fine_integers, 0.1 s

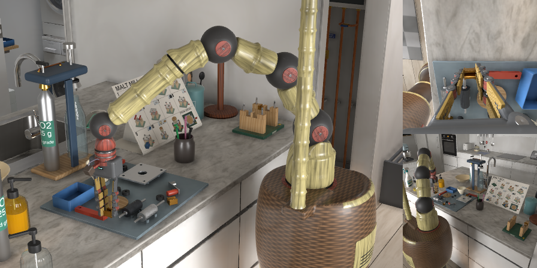R 460 515 70, 0 0 -100, 99 16 0, 28. Base. Camera -794 1714 990, 56 -75 -36, -80 -60 0
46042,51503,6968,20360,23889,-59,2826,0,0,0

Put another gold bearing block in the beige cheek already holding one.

45968,51357,7068,20360,23888,-57,2042,1,-1,-1
